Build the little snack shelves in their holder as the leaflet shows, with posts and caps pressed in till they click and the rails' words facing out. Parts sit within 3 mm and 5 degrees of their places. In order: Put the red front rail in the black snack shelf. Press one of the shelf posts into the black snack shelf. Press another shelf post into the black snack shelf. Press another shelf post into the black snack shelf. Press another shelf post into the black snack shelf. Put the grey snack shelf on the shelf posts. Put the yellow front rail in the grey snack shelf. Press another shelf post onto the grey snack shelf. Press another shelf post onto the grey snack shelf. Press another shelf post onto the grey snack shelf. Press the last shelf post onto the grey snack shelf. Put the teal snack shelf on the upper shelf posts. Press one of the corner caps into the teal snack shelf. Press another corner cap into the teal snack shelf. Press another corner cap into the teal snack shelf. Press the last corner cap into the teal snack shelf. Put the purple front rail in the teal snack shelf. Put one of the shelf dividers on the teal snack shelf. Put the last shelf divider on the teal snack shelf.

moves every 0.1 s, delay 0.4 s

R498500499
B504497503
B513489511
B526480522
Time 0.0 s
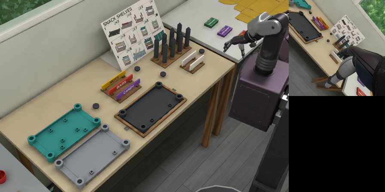C546 R618789604500600500415500552081t513490603i518589604m503590605r489590602l476588586e681702565

B537472532
B544467537
B544465538
B541468535
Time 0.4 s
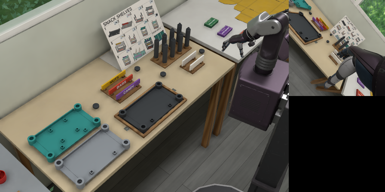C546 R613788609499600500413499550081t513490603i518589604m503590605r489590602l476588586e676702573

B532475528
B520485517
hold
hold
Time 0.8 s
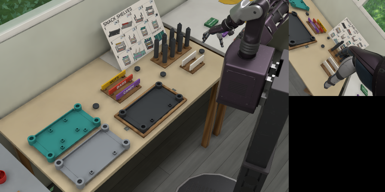C546 R589789630500600499409500540081t513490603i518589604m503590605r489590602l476588586e657702599

hold
hold
hold
hold
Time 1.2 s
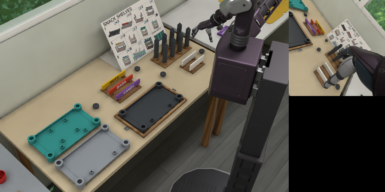C546 R582788635500600500407500538081t513490603i518589604m503590605r489590602l476588586e652702606

R499500499
hold
hold
hold
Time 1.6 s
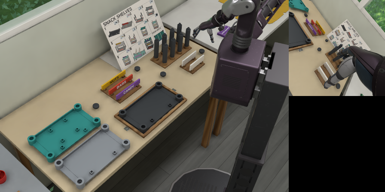C546 R583789635500600500407500538081t513490603i518589604m503590605r489590602l476588586e651702606

hold
hold
R496501500
R491503502500499500500
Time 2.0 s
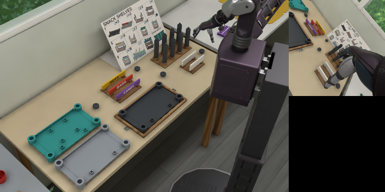C546 R583788634500600500407500538081t513490603i518589604m503590605r489590602l476588586e651702606

R484507506501498500500
R477510510501497501500
R469513513501497501500
R462515513501497502500
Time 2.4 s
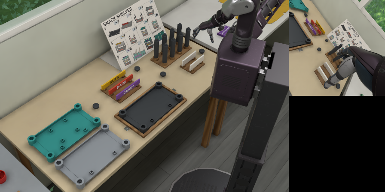C546 R582789635500600500407500537081t513490603i518589604m503590605r489590602l476588586e651703607

R453518513502497502500
R446519513502498503500
R438521511501498504500
R433522507500499505500
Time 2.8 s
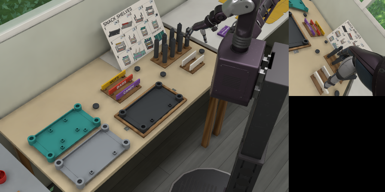C546 R571794640498600500406498534081t513490603i518589604m503590605r489590602l476588586e644711614

R428523502499501506500
R426523496498503507500e449549510
R424524490497504507500e447552503
R426526484496505506500e445554496
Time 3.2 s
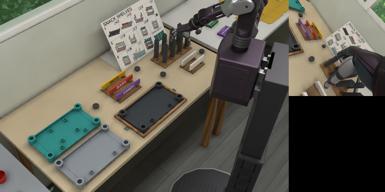C546 R548802644494600501405494531081t513490603i518589604m503590605r489590602l476588586e629727624

R428524479495507506500e445550489
R433525473493508505500e447547483
R438525468492509504500e448544477
R445524465491509503500e453539473
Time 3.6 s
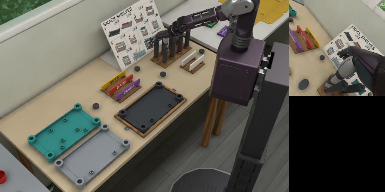C546 R519812641485599496407488535081t513490603i518589604m503590605r489590602l476588586e608747626

R452524462491509502500e456535470
R460523461491508501500e462530469
R466521461491508500500e466525469
R473518464492507499500e472520471
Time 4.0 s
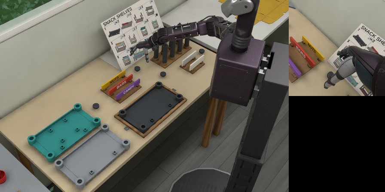C546 R494822630480597487413488547081t513490603i518589604m503590605r489590602l476588586e588764618

R479515468493505498500e477515475
R485513473494504499500
R490509480496503499500
R495505487
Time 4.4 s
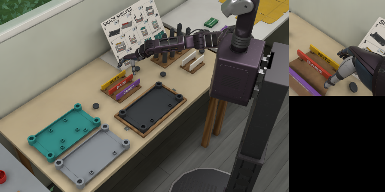C546 R480830615478595477418495557081t513490603i518589604m503590605r489590602l476588586e574774606

hold
R500499498500500500500
hold
hold
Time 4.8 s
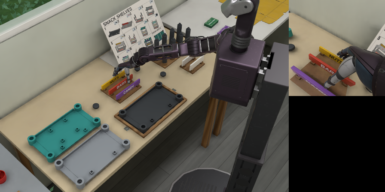C546 R475834607479594472420500560081t513490603i518589604m503590605r489590602l476588586e569777600

hold
hold
hold
R501499498
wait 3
Rt500511501i500489501m500488500r500488500l500491504
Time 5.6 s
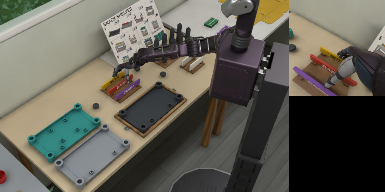C546 R475834606479594472420500560081t513490603i518589604m503590605r489590602l476588586e569777599

Ri500488501
Rt500513501i500487500m500488500r500489500l500493504
Rt500511500i500489500m500488500r500489500l501493503
Rt500512500i500488500m500488500r500488500l501482502
Rt500512500i500488500m500488500r500488500l500484501
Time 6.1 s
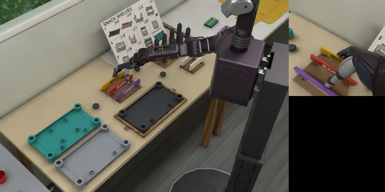C546 R475834606479594472420500560075t513495604i518582606m503583605r490583602l476583588e569777599

Rt500511500i500488500m500488500r500488500
Rt500510500i500495500m500495500r500493500l500498499
Rt500503500i500495500m500495500r500494500l500496500
Rt500504500m500496500r500496500
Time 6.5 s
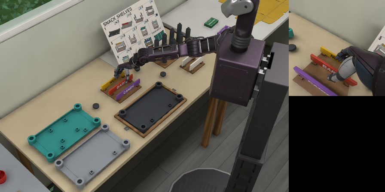C546 R475834606479594472420500560046t513510605i518567605m503568605r490569602l477567593e569777599

Rt500502499m500498499
Rt501508498i500495499m500497499
R500501499t500503500i500498500m500499500
R500505498t500505499i500497499m500498500
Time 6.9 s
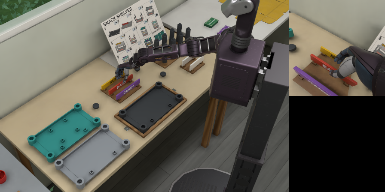C546 R475834606479594472420500560027t513519605i518558605m503560605r490559602l477560591e569777599

R500511498t499498501i500502501m500500501
R500518498i500502500
R501519499
R500515499
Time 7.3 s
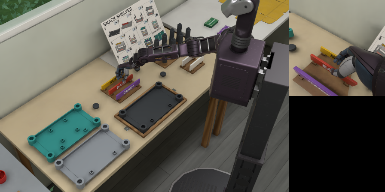C546 R475835606479594472420500560019t513524604i518555605m503557605r490557602l477559592e568777599

R501509500t500499500
R500504499
hold
hold
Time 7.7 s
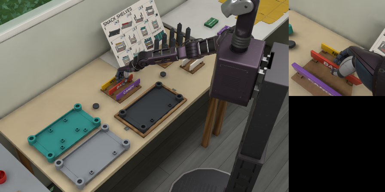C546 R475841606479594472420500560021t512523605i518556605m503557606r490557602l477559592e566779596

Rt500505500i500496500m500494499r500494500l500495500
hold
Rt500505500i500496500m500494500r500494500l500495500
Rt500505500i500496500m500495500r500494500l500495500
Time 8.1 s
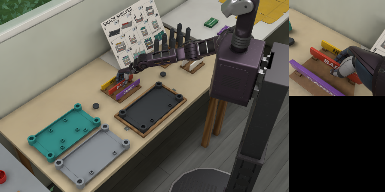C546 R475843606479594472420500560022t512522605i518556605m503557606r490557602l477559592e566779595

Rt500505500i500496500m500495500r500494500l500495500
Rt500505500i500496500m500495500r500494500l500495500
Rt500505500i500495500m500497500r500495500l500495500
Rt500500499i500495500m500501500r500499499l500495500
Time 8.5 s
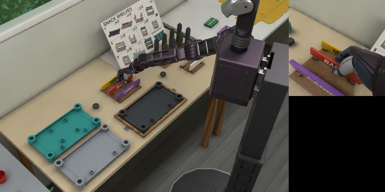C546 R475843606479594472420500560011t512528605i518552605m503550605r490550603l477553592e566779595

Rt500504499i500499500m500498499r500498499l501495500
Rt501509497i500498499m500497499r500497499
Rt501514496i500497498m500496499r500498499
Rt501515495i499495497m500496498r501497499
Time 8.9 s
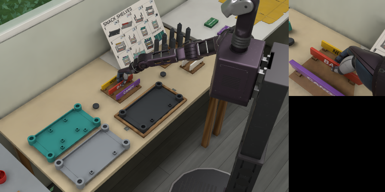C546 R475843606479594472420500560006t512529605i518548606m503547606r489545603l476546592e566779595

R501497499
R501492499
R501489498m501495498
R500489498
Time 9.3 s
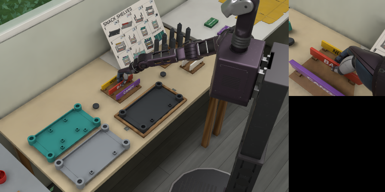C546 R475843606479594472420500560004t513531605i518548605m503546606r489545603l477543592e566779595

R500492498
R500495499
R501496499
hold
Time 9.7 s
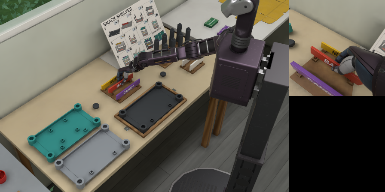C546 R475840606479594472420500560004t513531605i517548605m504547606r490545603l477544592e567778597

Ri500493498
R500499499
hold
hold
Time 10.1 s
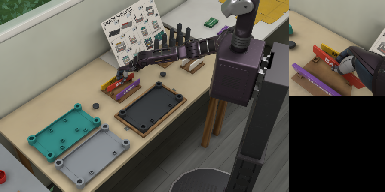C546 R475838606479594472420500560003t513531605i517549605m504546605r490543602l477543592e567778597

hold
R502495495t499512496r500499500
R506490490500499501500
R513485481501498501500
R521483472501497501500
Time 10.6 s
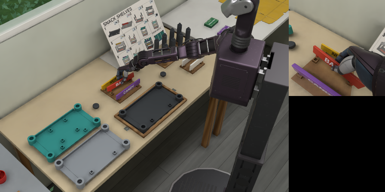C546 R475838606479594472420500560003t514531605i517549605m504546605r490543602l477543592e567778597

R529483464501497501500
R535486460501497501500
R539490458501497501500
R541493459501497501500
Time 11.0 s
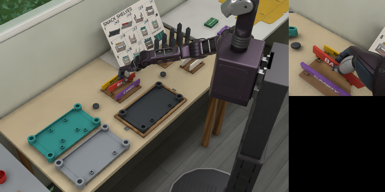C546 R479834600478594472419499559003t513531605i517549605m504546606r490543603l477543592e574780600

R543496460501496501500e535507501
R544499461
R545502462500497500500
R545504463500497500500t498512496r500498499
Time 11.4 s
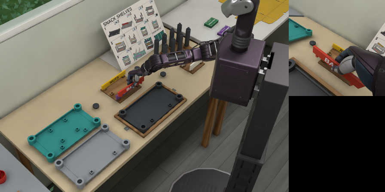C546 R494829584478594473417496556003t513531605i517549605m504546606r490543603l477543592e589785600

R545507464501497500500
R543509467501497500500
R536510473e528503491
R528511480500498500500e522501493
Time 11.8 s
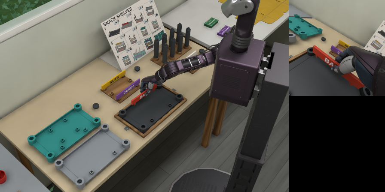C546 R511829570478594473415495552003t513531605i517549605m504546606r490543603l477543592e602788599

R517510487e514501495
R509509492500499500500e509501496
R503506496e503501498
R500504498
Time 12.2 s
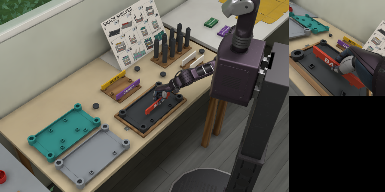C546 R526833560478594473414494550004t513531605i517548605m504546605r489543602l477543592e614790595

R499503499
hold
hold
R500500500
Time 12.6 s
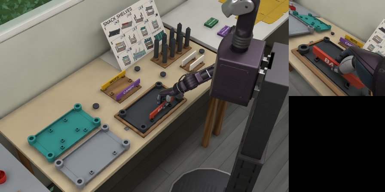C546 R528836558478594473413494549004t513531605i517548605m504546605r489543602l477543592e616790593

hold
hold
hold
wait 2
R499500499t497513495m500495497r500499500
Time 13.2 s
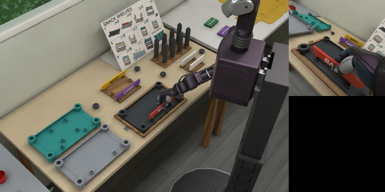C546 R528836558478594473413494549004t513531605i517548605m504546605r489543602l477543592e616790593

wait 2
R499503499500501500500
R499505499t498512496r501497499
R499506499499501500500
R500506500
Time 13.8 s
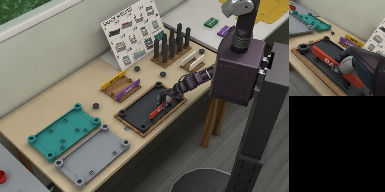C546 R528836558478594473413494549003t512531605i517548605m504546605r489544603l477543592e616790593

R500506500
R500506499
R500508499
R500509499
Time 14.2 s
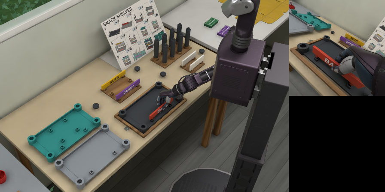C546 R528838558478594473414494550004t512531605i517548605m504546605r490543603l477543592e616791592

R499506499
hold
hold
Rt499510497i500495499m500497499r500499499
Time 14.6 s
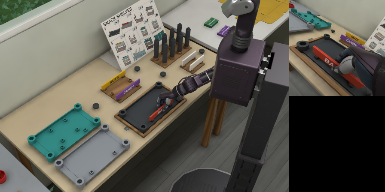C546 R528841558478594473414494550004t512531605i517548605m504546605r490543603l477543592e616791591

Rt499503499i500498500m500499500r500499500
Rt500499500i500501500m500501500r500501500l500501500
Rt500497500i500503500m500503500r500503500l500504500
Rt500495500i500505500m500505500r501503499l500505500
Rt500494500i500507500m500507500r500512500l500512500
Rt500496500i500503500r500510500
R500500500
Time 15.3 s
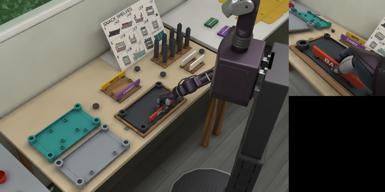C546 R528842558478594473414494550007t513529605i517550605m503547605r490544603l477544592e616792591

Rt500500499r500502500
hold
R500499499
R500494499
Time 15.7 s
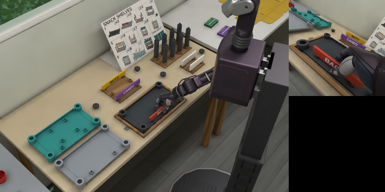C546 R528842558478594473414494550018t513524605i517555606m503554605r490555603l477555592e616792591

R499489499
R499485499
R499485499
R500491499
hold
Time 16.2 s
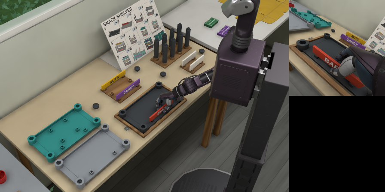C546 R528841558478594473414494550017t513524604i517554605m503554605r490555603l477556592e616791592

hold
hold
Ri501501500
Rt500492502i501510502m500506501r500496498l500499500
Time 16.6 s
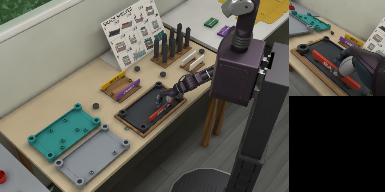C546 R528836558478594473414494550017t513524604i517554605m503554605r490555603l477556592e616791593

Rt500480502i502522502m500517502r501484486l502490495
Rt500471500i502527500m501527502r502478470l505480483
Rt500473498i502524497m502527500r502483462l505478468
Rm502520498r501496471l503489467
Rt500492498i500507498l500497477
Rr500501495l500500492
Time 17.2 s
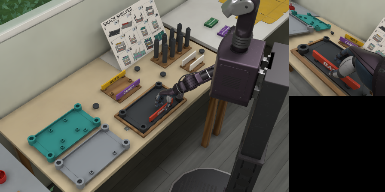C546 R528836558478594473414494550053t513507606i519575608m504570607r491539588l479544586e616791593

Rr500500496l500500496
R499496501t500513501i500488501m500488500
R498490503t500512501i500488501
R497486506t500513500i500488500m500489499
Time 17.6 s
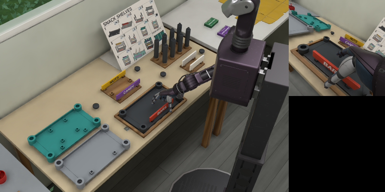C546 R528836558478594473414494550081t513490603i520589604m505589606r492534559l482533553e616791593

R495487509t500511500i500490500m500489500
R495490509t500511500i500489500m500488500
Rt500506500i500498500m500497500l500500499e497494508
Rt500504500i500497500m500496500
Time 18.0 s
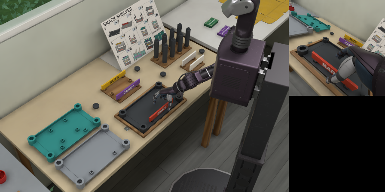C546 R527833559478594473414494550063t513502604i520577605m505578605r492534556l482533550e616790594

R500500499t500502500
Rt500507499i500495499m500495499r500500498l500500499
Rt500501500i500499500m500499500r500500499l501500500
R499501503501499499500i500499500m500499500r500500501
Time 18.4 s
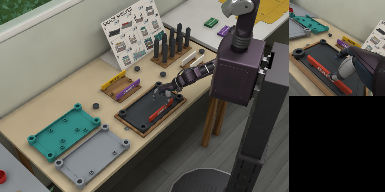C546 R526830562478594473414494550046t513511604i520569606m505570605r492534556l482533550e615788597

R497503514503499497500r500500501l500500501e494493512
R495504531506499495500e489484523
R493504551508499492500e485473533
R493499571510501490500e484461539
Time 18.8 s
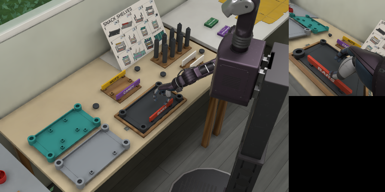C546 R526831562478594473414495550040t513514604i520566605m505566605r492534555l482533549e615787597

R494491589511505488500e486451541
R498479602511510488500e491444540
R504466609510514490500e497440535
R511456608509518493500e506439529
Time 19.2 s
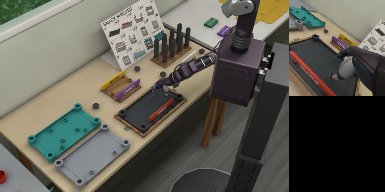C546 R524832581488598482413498549040t513513604i520566605m505566605r492534556l482533550e609778609

R517451597506519496500e511446520
R520452580504518498500e514458512
R519459559502515500500e514467507
R515473536501510500500
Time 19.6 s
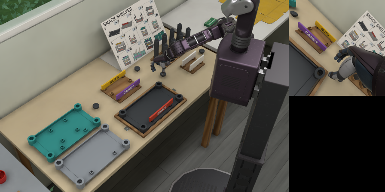C546 R526821623499600496423502563040t513513604i520566605m505566605r492534556l482533550e608755623

R508486517501506500500
R502495505501502500500
hold
hold
